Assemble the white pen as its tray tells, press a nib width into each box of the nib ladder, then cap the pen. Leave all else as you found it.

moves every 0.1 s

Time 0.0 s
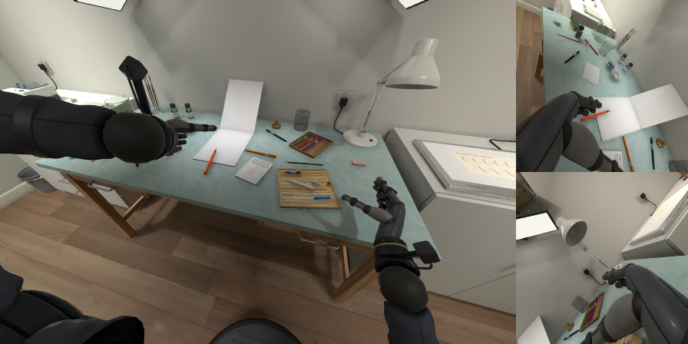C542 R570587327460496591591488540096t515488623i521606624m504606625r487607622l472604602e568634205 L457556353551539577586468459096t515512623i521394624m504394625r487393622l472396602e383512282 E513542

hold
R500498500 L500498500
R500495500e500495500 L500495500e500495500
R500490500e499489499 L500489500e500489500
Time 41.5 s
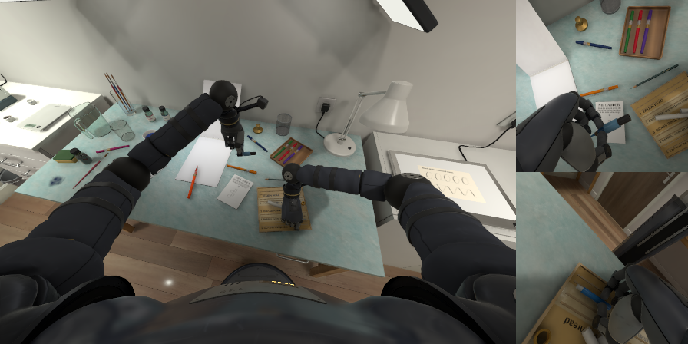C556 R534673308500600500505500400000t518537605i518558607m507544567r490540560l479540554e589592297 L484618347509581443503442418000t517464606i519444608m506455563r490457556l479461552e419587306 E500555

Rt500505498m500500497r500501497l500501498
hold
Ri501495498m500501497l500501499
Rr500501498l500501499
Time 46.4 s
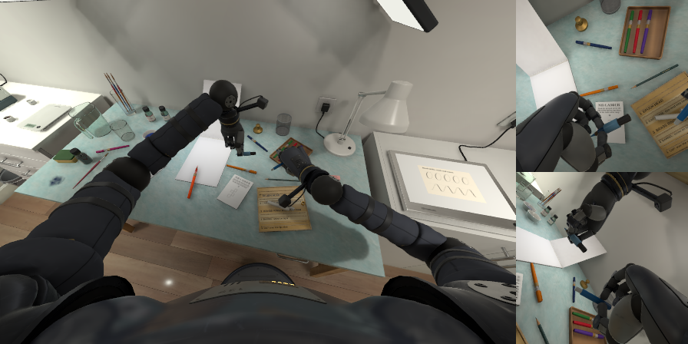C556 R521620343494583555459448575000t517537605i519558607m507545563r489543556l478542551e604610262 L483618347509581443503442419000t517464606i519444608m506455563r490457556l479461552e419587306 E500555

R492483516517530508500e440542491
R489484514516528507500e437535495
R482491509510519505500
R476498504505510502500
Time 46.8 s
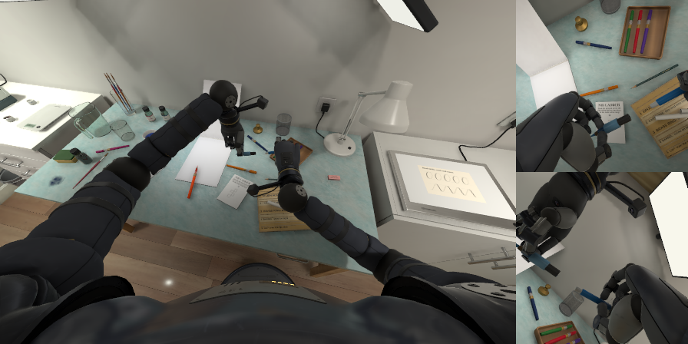C556 R516613350509570571493430571000t517537605i519558607m507545563r489543556l478542551e581624260 L484618347509581443503442419000t517464606i519444608m506455563r490457556l479461552e419587306 E500555

R484501502
R494501501
Rt502505498i501494497
hold
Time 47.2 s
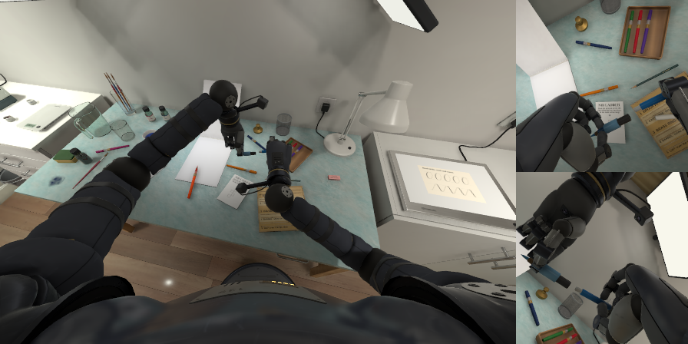C556 R512614350511569572496428570000t517537605i519558607m507545563r489543556l478542551e574626261 L484618347509581443503442418000t517464606i519444608m506455563r490457556l479461552e419587306 E500555

Rl501499501
Ri501495497
hold
Rl501499501
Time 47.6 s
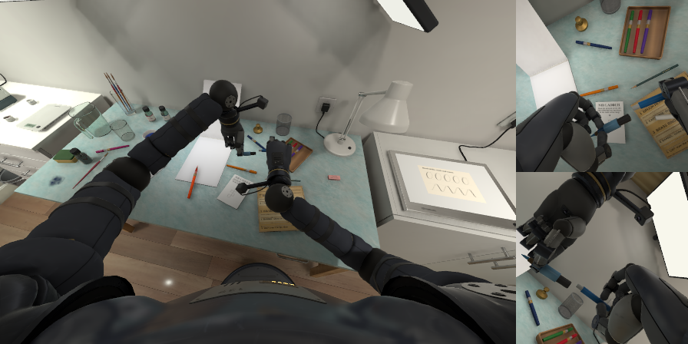C556 R512614350511569572496428570000t518537606i519557607m507545563r489543556l478541551e575626261 L484618347509581443503442419000t517464606i519444608m506455563r490457556l479461552e419587306 E500555

Rt500506497
hold
hold
hold
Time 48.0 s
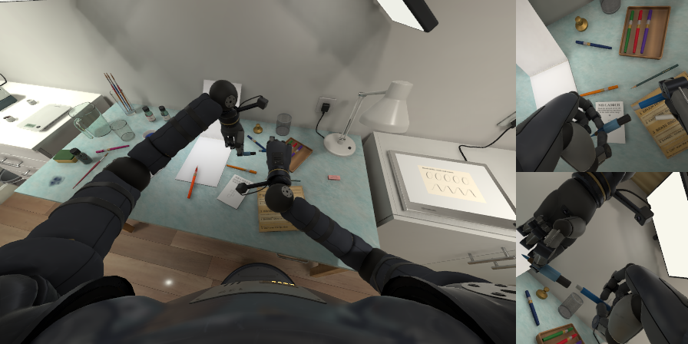C556 R512614350511569572496428570000t518537606i519557607m507545563r489543556l479541552e575625261 L484618347509581443503442419000t517464606i519444608m506455563r490457556l479461552e419587306 E500555

hold
hold
R497501498500496500500
R494502496500492501500
R495502497499494501500
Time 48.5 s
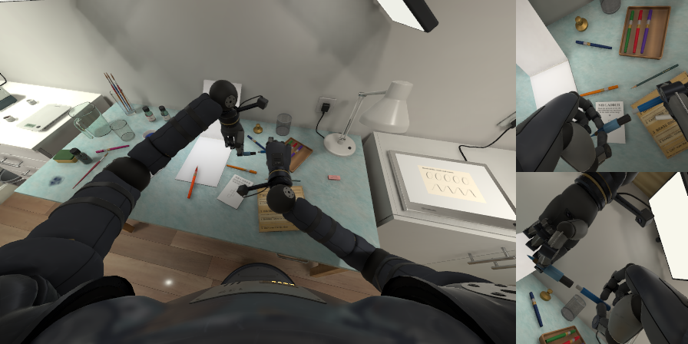C556 R511614349507569572492428569000t518537606i519557607m507545563r489543556l479541552e577625260 L484618347509581443503442419000t517464606i519444608m506455563r490457556l479461552e419587306 E500555

R496501499
R496500500500499500500
R495500500
R496500500
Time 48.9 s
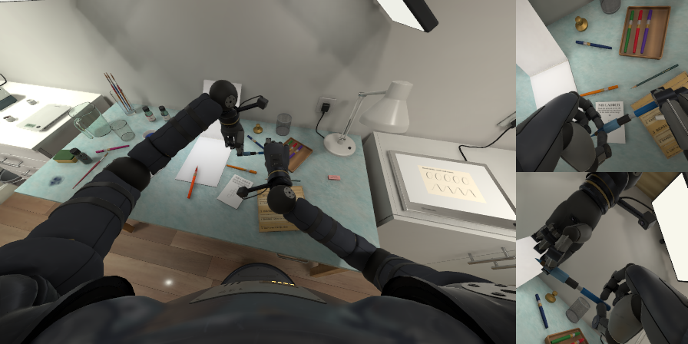C556 R509614349505569572491429569000t518537606i519557607m507545563r489543556l479541552e577625260 L484618347509581443503442419000t517464606i519444608m506455563r490457556l479461552e419587306 E500555

R496500500
R495501500
R495501500
hold
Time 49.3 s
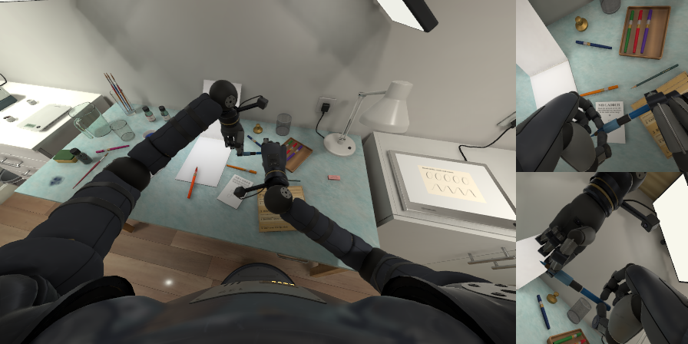C556 R507615349505569572491429569000t518537606i519557607m507545563r489543556l479541552e575625261 L483618347509581443503442419000t517464606i519444608m506455563r490457556l479461552e419587306 E500555

hold
hold
Rt500502499i500498500m500499511r501497510l500499508 Lt501498499i501503498m500502511r500503510l500500507
Rt501509495i502492496m500499509r501497508l500499506 Lt502491496i502509495m500502509r500502508l500500505
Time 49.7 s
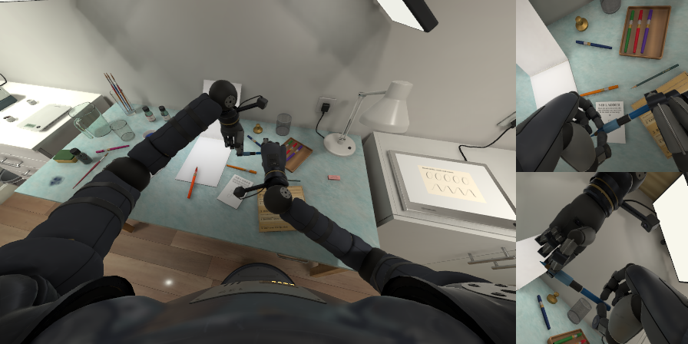C556 R507615349505569572491429569000t518537606i519557608m507544568r490541561l478539556e574625261 L483618347509581443503442419000t517464606i519444608m506457569r490459561l479461556e419587306 E500555

Rt502516491i503486492m500500504r500499503l500500502 Lt502484491i503515490m500501504r500501503l500499501
Rt502518489i503484489m500500497r500500497l501501498 Lt503482489i504517488m500500497r500500497
R498500499t502518489i503483489 L503500500r500500497e499497501
R496500499t503519488m500500497r500500497l501501498 L504500500500501499500t503483490m500500497r500500497l500499498e499495502
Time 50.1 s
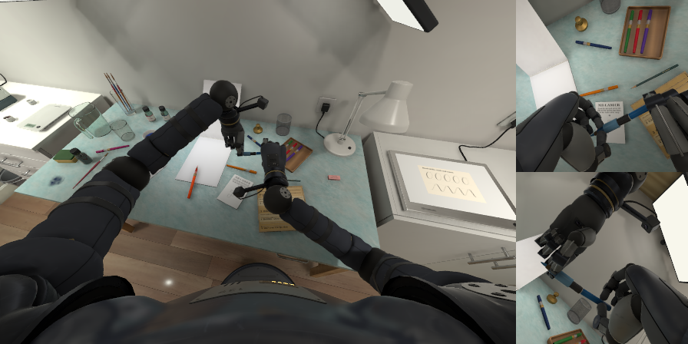C556 R507615349505569572491429569000t517537606i519557608m507544568r490540561l479540555e574626261 L484618347509581443503442418000t517462605i519445608m506457568r490459560l479460555e419586307 E500555

R494501499m500500497l500500498 L505499500i504517489m500500497l500499498e499493503
R493501498i504483488m500500497r500501497l500500498 L506498499m500500497r500499497l500499498e500494503
Le501496503
R497501499m500501498l500501498 Li504517488m500499498l500499498
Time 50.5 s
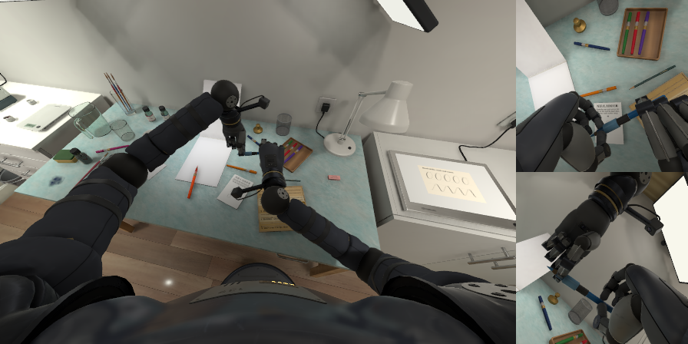C556 R505615349505569572491429569000t517537607i518557608m507544565r490541558l479541553e573626261 L485618347509581442502442419000t517462605i519445608m507457565r490458557l478459553e418584307 E500555

Rr499501498 Lr500499499
L502499500
Rt503517489i504484489m500500499r499501499l500501499 Lt503485491i504516489m500499499r499499499
R500500500t503515491i503485491r500501499 L500500500500501499500t503487493i503514491
R502500500t503513492i503487491 L499500500t503488494i503513492
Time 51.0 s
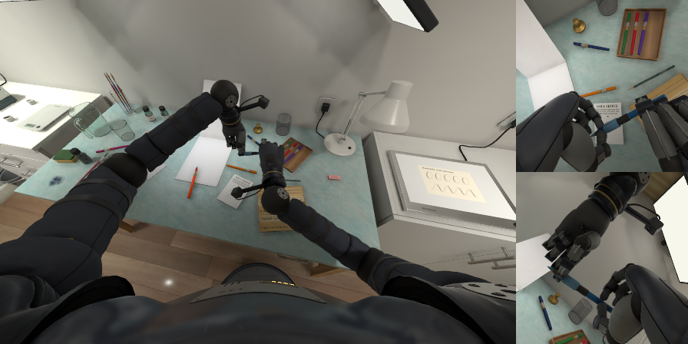C556 R505615349505569572491429569000t517537607i519557608m507545563r490543556l478542551e573626261 L485618347510581442501442419000t517463606i519445608m506455563r490457556l478458551e418584307 E500555

Rt503512493i503488492 L499500500500501500500t502489494i502512493
Rt502512493i502489493 Lt501490494i502511493
Lt501490495
Rt502511494 Li499510493
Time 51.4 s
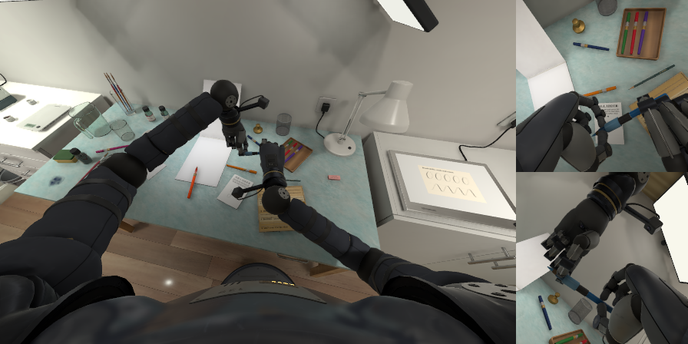C556 R506615349505569572491429569000t517537607i518557608m507545563r490543555l478542551e573626261 L485618347509581442501442419000t519463606i523445608m506455563r489457556l478458551e418584307 E500555

Rt502510494i502490494 Lt500491495l501501501
L500499499i497508495
Ll501501501
Rt502510495 Ll501501501
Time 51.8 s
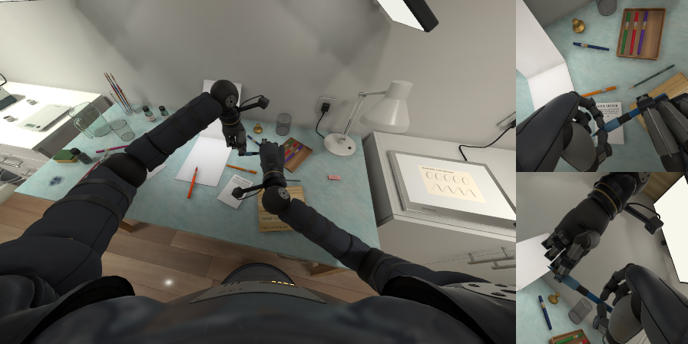C556 R506615349505569572490429569000t517537607i518557608m507545563r490543555l478542551e573626261 L485618347509581442501442419000t518463606i520445608m506455563r489457556l478459552e418584307 E500555

hold
Ll501501501
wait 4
Rt501505497i501495497
Rt500501500i500499500
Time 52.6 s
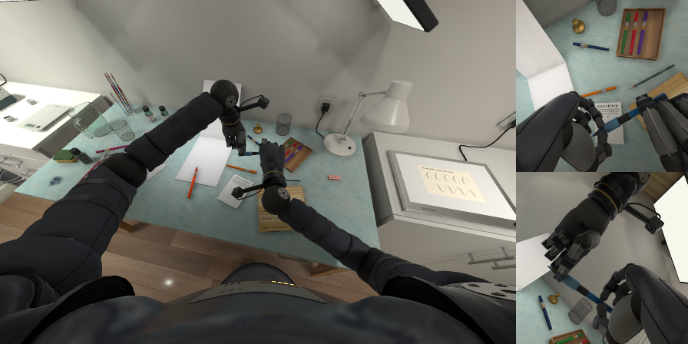C556 R506615349505569572491429569000t518537607i518557608m507545563r490543555l478542551e573626261 L485618347509581442501442419000t518463606i520445608m506455563r489457556l479460553e418584307 E500555

Rt500498500i500502500
Rt500497500i500503500
Rt500495500i500505500 L500500500
Rt500492501i499508500m500499503r500499502l500499501
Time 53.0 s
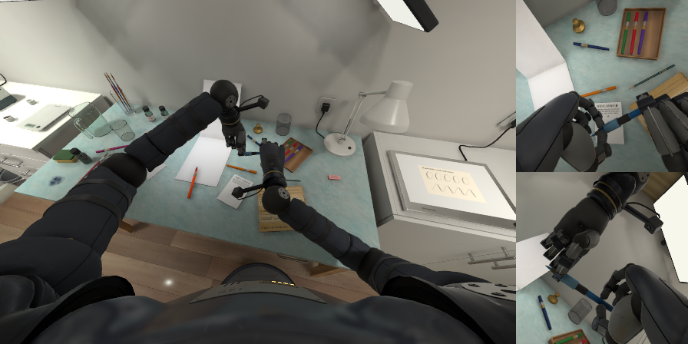C556 R506615349505569572491429569003t518534607i518560608m507545563r490543555l478542551e574626261 L485618347509581442501442419000t518463606i520444608m506455563r489457556l479460553e418584307 E500555

Rt500493500i499507500m500499506r500498506l501498505
Rm499500507r500499504l500499503
Rm499500506r500499503l501498505
Rm500500505r500499505l501499504
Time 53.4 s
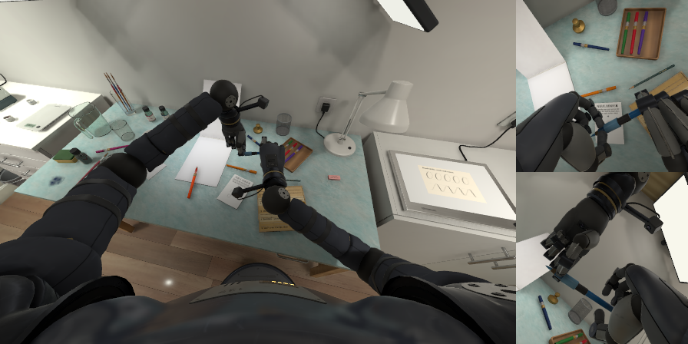C556 R506615349505569572491429569013t518527607i517567608m506544570r490541560l478540555e574626261 L485618347509581442501442419000t518463606i520444608m506455563r489457556l479460553e418584307 E500555

Rm500500504l501499503
Rr500500504l500500502
hold
Rl500500501
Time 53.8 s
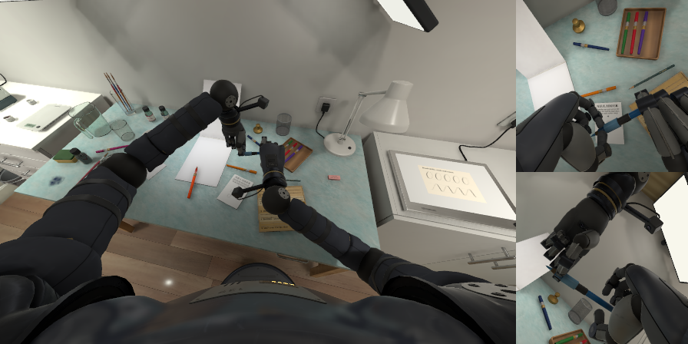C556 R506615349505569572491429569013t518527607i517567608m506544574r490540566l478539559e574626261 L485618347509581442501442419000t518463606i520444608m506455563r489457556l479460553e418584307 E500555

R500500501500502500500
R501500502500504501500
R501501503500504501500
hold
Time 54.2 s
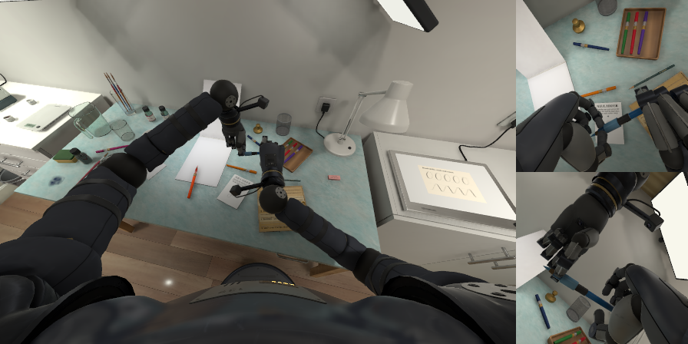C556 R506615350507569572494429570013t518527607i517567608m506544574r490540566l478539559e571626261 L485618347509581442501442419000t518463606i520444608m506455563r489457556l479460553e418584307 E500555

hold
hold
R499499500t500504500i501495500
R498499500501500501500t500505500e501498502
Ri501494500
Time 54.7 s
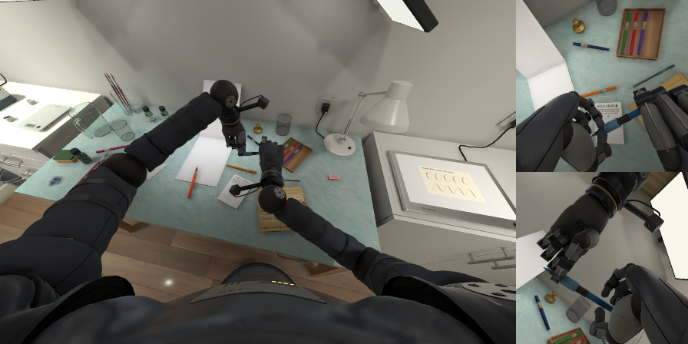C556 R506615350507569572495428569007t518531607i518563608m506544574r490540566l478539559e571626261 L485618347509581442501442419000t518463606i520444608m506455563r489457556l479460553e418584307 E500555

Ri500494500
Rt500501500i500494500
Rt500502500i500494500
Rt500503500i501494500
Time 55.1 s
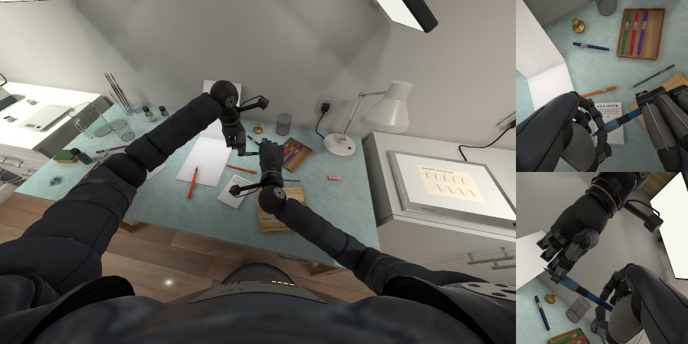C556 R506615350507569572495428569002t518533607i518556609m506544574r490540566l478539559e571626261 L485618347509581442501442419000t518463606i520444608m506455563r489457556l479460553e418584307 E500555

Rt500504499i501494499
Rt500501499i500498498
Rt501504497i501495496m500500498r500500498l501500498
Rt501508495i502492494m500500497r500500497
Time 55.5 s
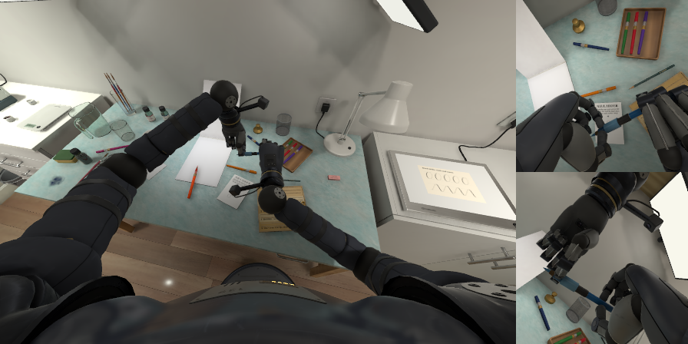C556 R506615350507569572495428569000t518534606i519554608m506544573r490540565l479539558e571626261 L485618347509581442501442419000t518463606i520444608m506455563r489457556l479460553e418584307 E500555

Rt501509495m500500497l501500497
Rm500500497r500500498l502498499
Rt500507496
hold
Rl501499501
Rl501499501
Rl501499501
hold
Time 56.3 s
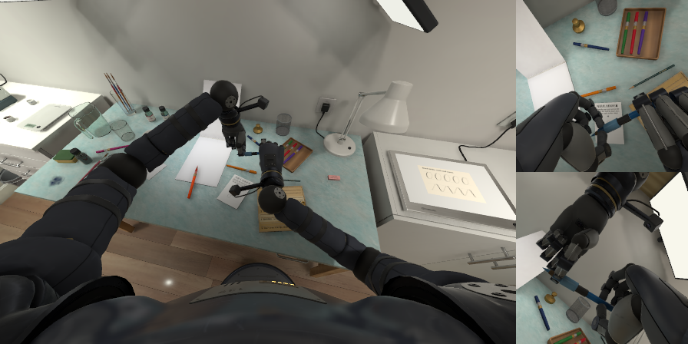C556 R506615350507569572495428569000t518535605i520554608m506544569r490540562l481536558e571626261 L485618347509581442501442419000t518463606i520444608m506455563r489457556l479460553e418584307 E500555

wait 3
Lt500495498i500505498l500501501
Lt501500500i500501500l500500501
Lt500502500i500499500l500499500
Lt500503500i500497499l500499500
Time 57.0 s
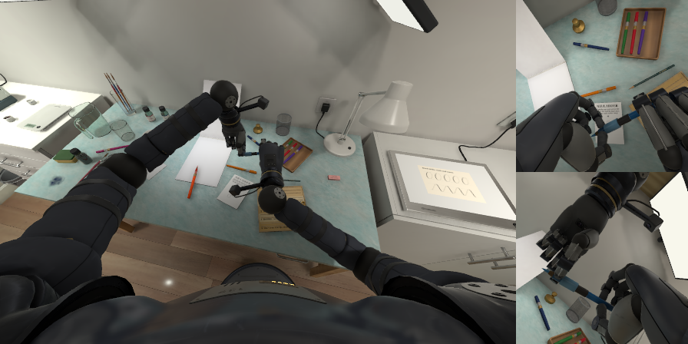C556 R506615350507569572495428569000t518535605i520554608m506544569r490540562l481536558e571626261 L485618347509581442501442419000t518464606i520443609m506455563r489457556l478460553e418584307 E500555

Lt500504500i500496499
Lt500507501i499491499m500501503r500501502l501500501
Lt500507500i499491499m500501507r500500504l501502503
Li498494500m500502507r500501504
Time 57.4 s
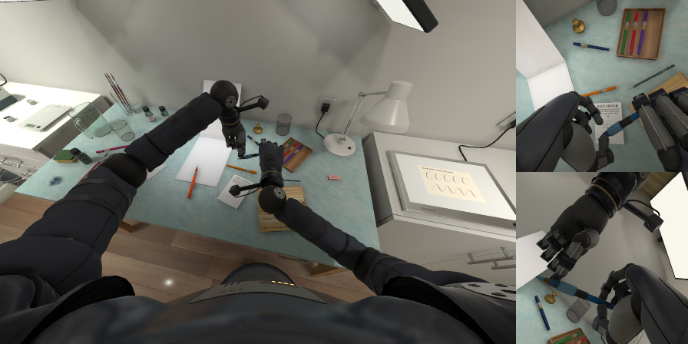C556 R506615350507569572495428569000t517536605i520554608m506544569r490540562l481536558e571626261 L485618347509581442501442419010t517471606i519435608m506456566r490458558l478460554e418584307 E500555

Lt500502500m500500506r501503504l501502503
Li499500500m500500505r501502504l501500502
Lr500502503l501500502
Lr500500502
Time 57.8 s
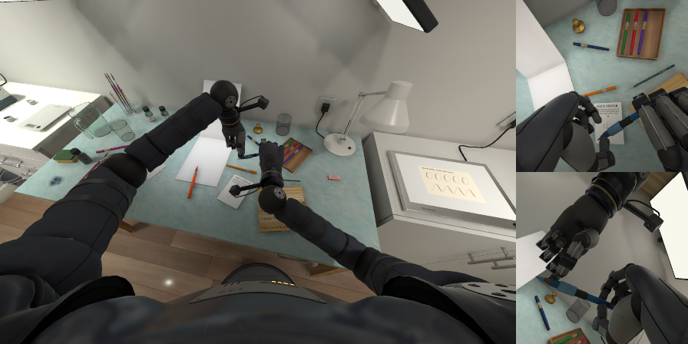C556 R506615350507569572495428569000t517536605i520554608m506544569r490540562l481536558e571626261 L485618347509581442501442419013t517473606i517433608m506457573r490460563l479462557e418584307 E500555

Lr500500502l500500501
Ll500499501
L498497502500499498500
L495491507500498496500r500499501l500499501
L490489509499495492500
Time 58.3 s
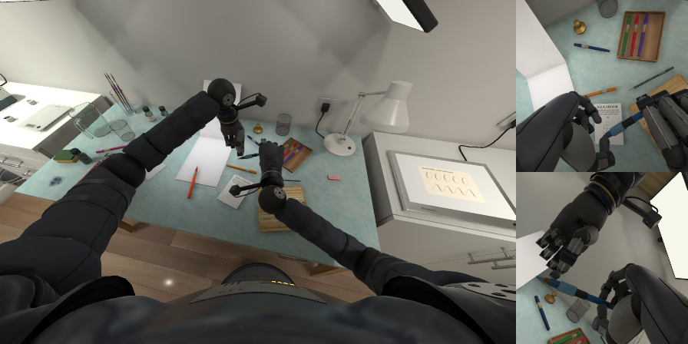C556 R506615350507569572495428569000t517536605i520554608m506544569r490540562l481536558e571626261 L484616349512581442500442419013t517473606i517433608m506456574r490460565l479461559e417584307 E500555

L485493506499492488500
L482497503498490485500
L481498502498489484500
L482498503498489484500
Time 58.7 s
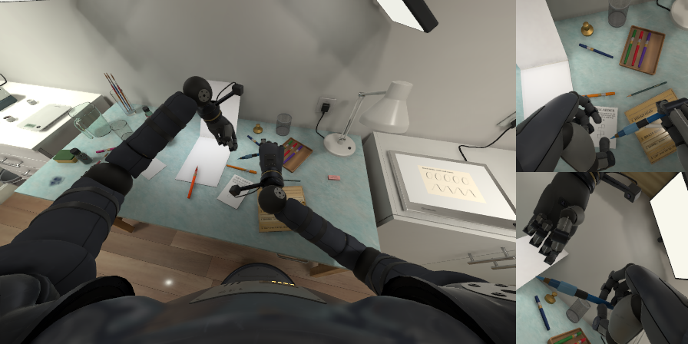C556 R506615350507569572495428569000t517536605i520554608m506544569r490540562l481536558e571626261 L478614351536574444499440420013t517473606i517433608m506456574r490460566l479461559e408588301 E500555

L483499503499489484500
L487499502499491488500
L493500501
hold
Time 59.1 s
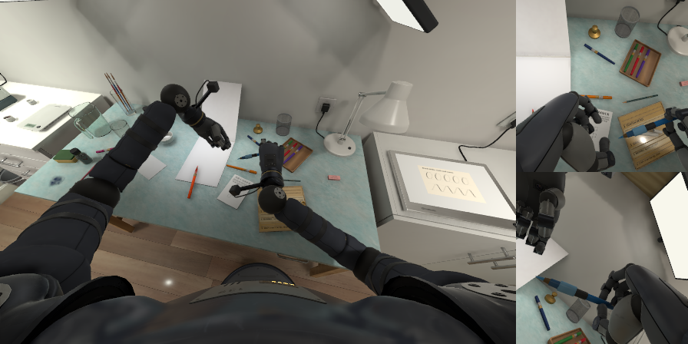C556 R506615350507569572495428569000t517536605i520554608m506544569r490540562l481536558e572626261 L473613352555566448499439421013t517473606i517433608m506456574r490460566l479461560e402592295 E500555

L501500500500500500500
R500500500
hold
hold
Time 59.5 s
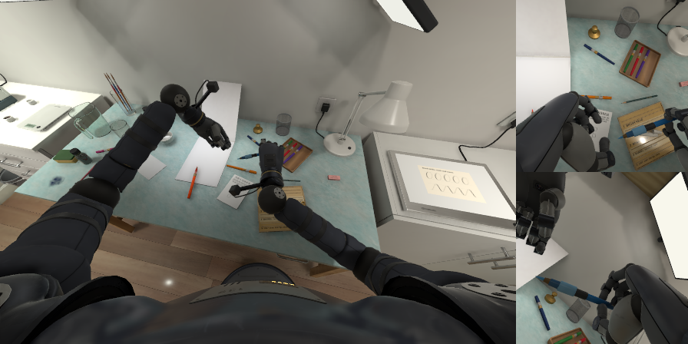C556 R506615350507569572495428569000t517536605i520554608m506544569r490540562l481536558e571626261 L473613352555566448499439421013t517473606i517433608m506456574r490460566l479461560e401592295 E500555

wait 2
Lt500501501i500499502m500500501
Lt501507509i499491511m499499512
Lt501520517i501477517m498486535
Lt501530516i503468513m499463547
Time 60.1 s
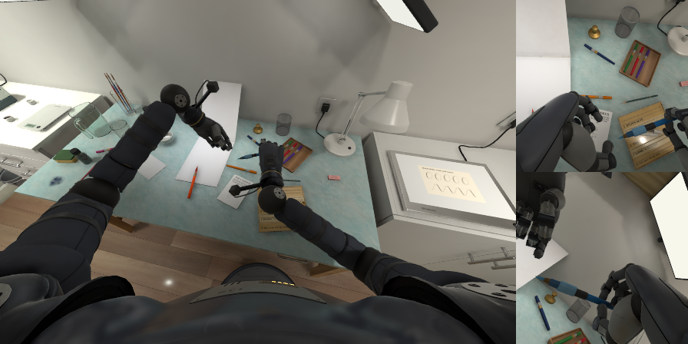C556 R506615350507569572495428569000t517536605i520554608m506544569r490540562l481536558e571626261 L473613352555566448499439421027t518481616i516422620m505455590r490460566l479461560e401592295 E500555

Lt498530507i506473504m501443536
Lt497519500i506486500m502453516
Lt497510498i504495499m501472502
hold
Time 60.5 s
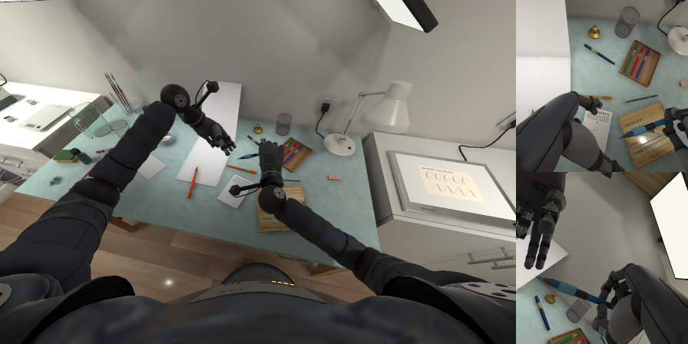C556 R506615350507569572495428569000t517536605i520554608m506544569r490540562l481536558e571626261 L473613352555566448499439421096t516511624i523395625m506398626r490460566l479461560e401592295 E500555

hold
hold
R500498499 L499501498499496494500t500492502i500507500m500508500
R500497499500501500500 L499501496499491487500t500488502i500510500m500511500
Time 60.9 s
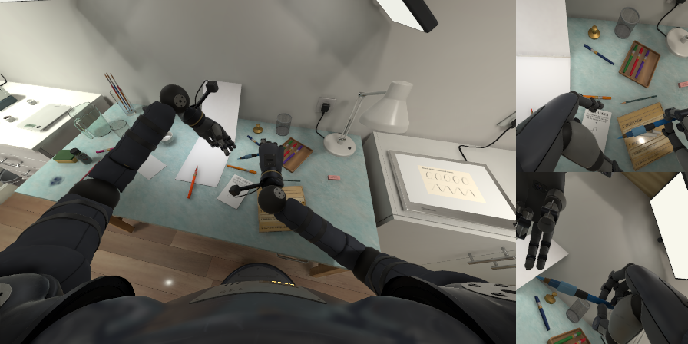C556 R506615350507569572495428569000t517536605i520554608m506544569r490540562l481536558e571626261 L473613352558564449498439421096t515511623i524399626m506396626r490460566l479461560e400593293 E500555

R499496499500502501500 L498501495499489484500t500488501i500510500m500511500
R498496498 L498501495498489484500t500489500i500509500m500511500
R499497498500501501500 L499501495498490484500t500491500i500511500m500512500
R500497499499502501500 L500501496498490484500t500489500i500510500m500512500
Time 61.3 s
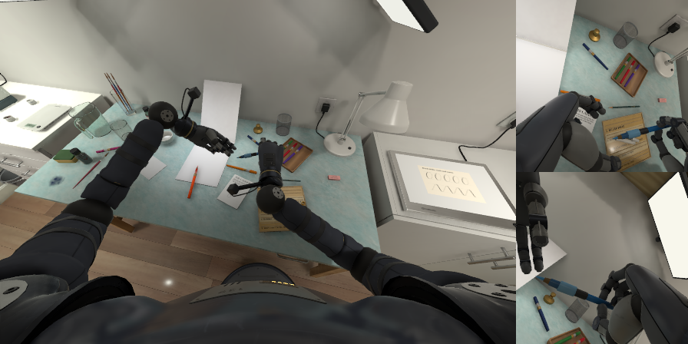C556 R505614349508569572497428569000t517536605i520554608m506544569r490540562l481536558e570627261 L474613350578547459496437422068t515496625i523414626m506412626r490460566l479461560e397600283 E500555

R500497499 L500502496498489484500t500490500i500509500m500510500
R499497499500502501500 L500502495499489484500t500492500i500504500m500505500
R499497499 L499502495499489484500t500500499
R500497499500501501500 L500502495498490485500t500493499i500505499m500506499r500500498l500500499
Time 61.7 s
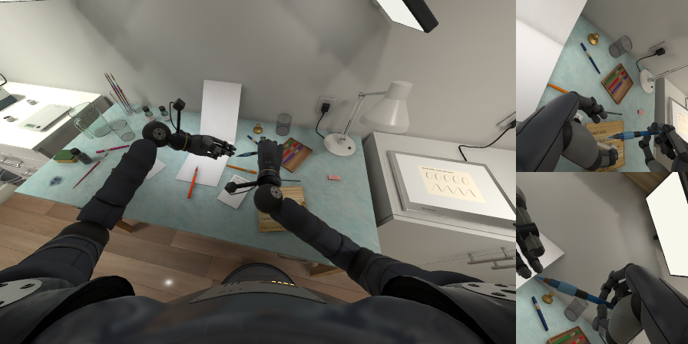C556 R505612349509570571500428570000t517536605i520554608m506544569r490540562l481536558e567627261 L474613349593525472494437423050t515486625i523421626m506421626r490460566l479461560e395607272 E500555

R500496499500502501500 L501502495498490485500t500500499i500502500m500501500r499500500l501500500
R500497498 L501502495498489484500t500491499i500505499m500505499r500500499l500500499
R499497498500502500500 L501502495498489484500t500501500i500498500m500498500r500500501l500500501
R499496498 L501502494499490484500
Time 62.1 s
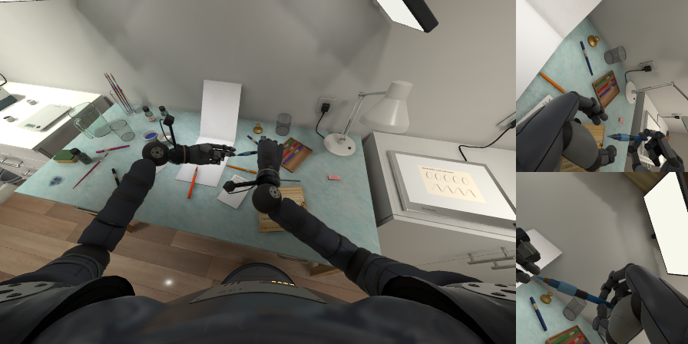C556 R505611348510570571503428570000t517536605i520554608m506544569r490540562l481536558e565627261 L474613347599502487491436424041t515481624i523425625m506425625r490460565l479461559e396614260 E500555

R499496499500501501500 L501502495499490484500
R500497500500502501500 L501502495498490485500
L501501497499493491500
hold
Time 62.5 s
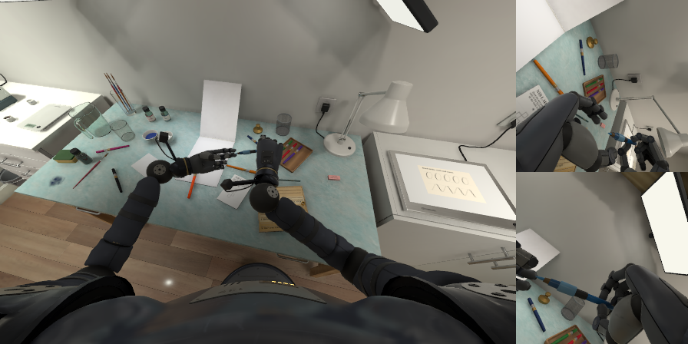C556 R505610348511570571505428570000t517536605i520554608m506544569r490540562l481536558e564627262 L474613346599483500489437423047t515484624i523423625m506422625r490460566l478461560e401620250 E500555

L500500500500500500500
R500500500
hold
L502500500t500496500i500504500m500504500
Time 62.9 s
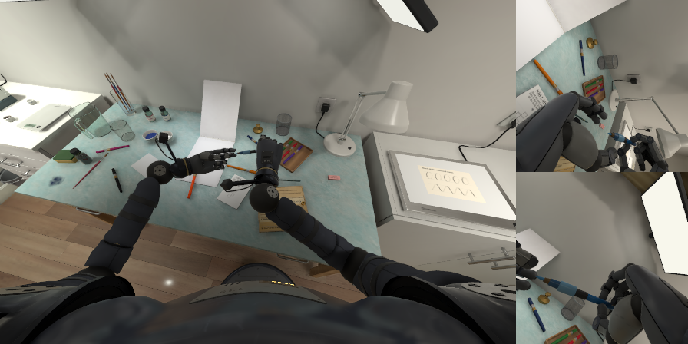C556 R505610348511570571505428570000t517536605i520554608m506544569r490540562l481536558e564627261 L474613346598483500489437423047t515484624i523423625m506422625r490460566l478461560e401620250 E500555

L508499500t500495500i500505500m500505500
L515498500500501499500i500505500
L519497500t500496500i500505500m500505500
L519497500i500505500m500504500
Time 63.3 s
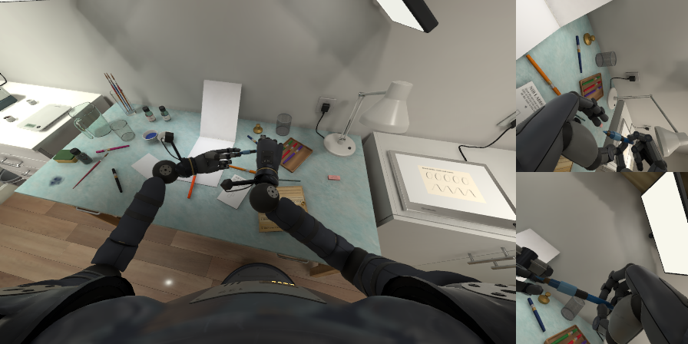C556 R505610348511570571505428570000t517536605i520554608m506544569r490540562l481536558e564627261 L480612346598482499488437423036t515479624i523428625m506428625r490460566l478461560e403621252 E500555

L518496500t500497500i500505500m500505500
L517496500t500497500i500505500m500505500
L511498500t500497500i500505500m500504500
Lt500497500i500505500m500505500
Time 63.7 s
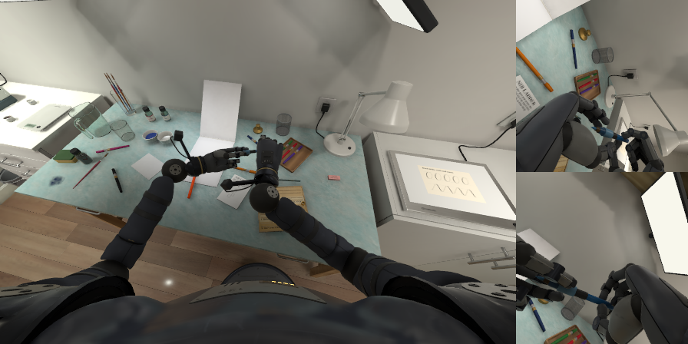C556 R505610348511570571505428570000t517536605i520554608m506544569r490540562l481536558e564627261 L486611346598482499488437423026t515476624i523435625m506434625r490460566l478461560e406622254 E500555

Lt500497500i500505500m500505500
Lt499496500i500505500m500505500
Li500505500m500505500
Lt500496500i500505500m500505500
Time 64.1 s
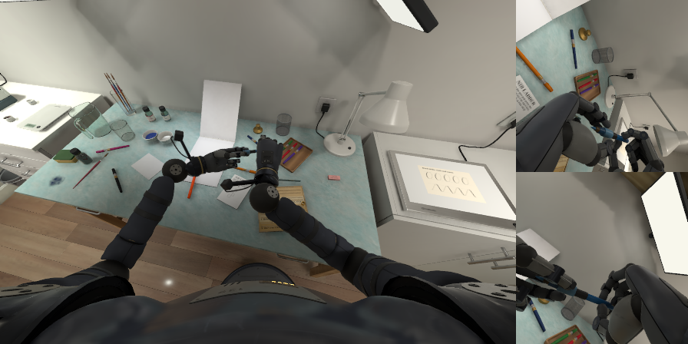C556 R505610348511570571505428570000t517536605i520554608m506544569r490540562l481536558e564627261 L487611346598482499488437423016t515472624i523441626m506440625r490460566l478461560e406622254 E500555

Lt500496500i500505500m500505500
Lt500496500i500506500m500505500
Lt500496500i500506500m500505500
Lt500501500i500501499m500505500
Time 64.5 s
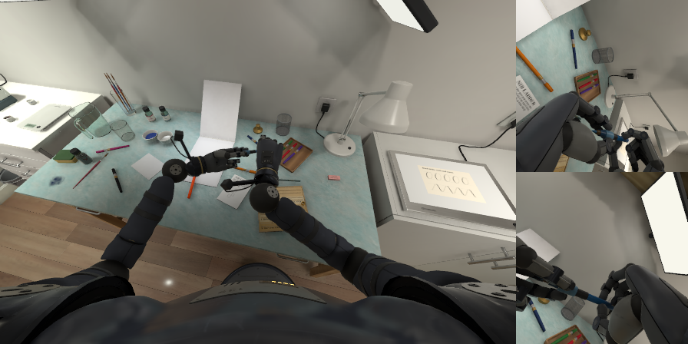C556 R505610348511570571505428570000t517536605i520554608m506544569r490540562l481536558e564627261 L486611346598482499488437423008t515469625i524446626m506445626r490460566l478461560e406622254 E500555

Lt501494498i499504498m500502498l500500499
Lt501485496i498506497m500504497r500500498l500500498
Lt502479493i498509497m500506496r500500497l501500497
Lt501484495i498508497m500506497
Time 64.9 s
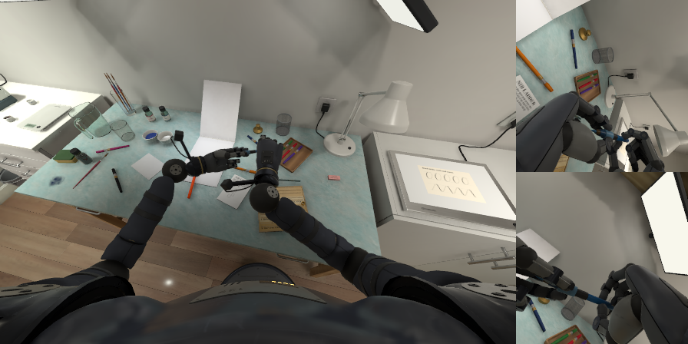C556 R505610348511570571505428570000t517536605i520554608m506544569r490540562l481536558e564627261 L486611346598482499488437423006t515467624i524447626m506446625r490460564l478461558e406622254 E500555

Li498509497m499507497r500500497l501499497
Lm499508496r500500497
Ll502502500
Ll501502500
Lt502485495l501502500
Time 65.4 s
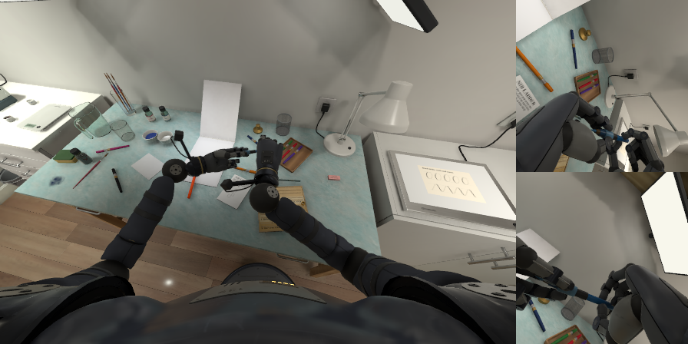C556 R505610348511570571505428570000t517536605i520554608m506544569r490540562l481536558e564627261 L486611346598482499488437423005t515467624i524447626m506446625r490460561l480462556e406622254 E500555

Ll501502501
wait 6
Rt500503499i500496498l500499500
Rt499500500i500499500l500500501
Rt500498500i500501500l500501500
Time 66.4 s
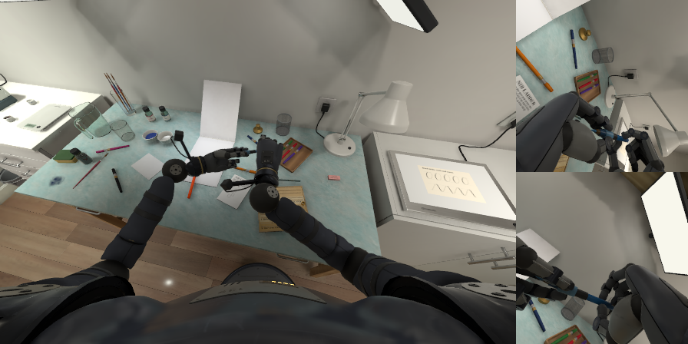C556 R505610348511570571505428570000t517535605i520555608m506544569r490540562l480536558e564627261 L486611346598482499488437423005t515467624i524447626m506446625r490460561l480464557e406622254 E500555

Rt500497500i500502500l500501500
Rt500496501i500504499
Rt500493501i499510500m500500501r500500501
Ri498508500m500500503r500500502l500501501
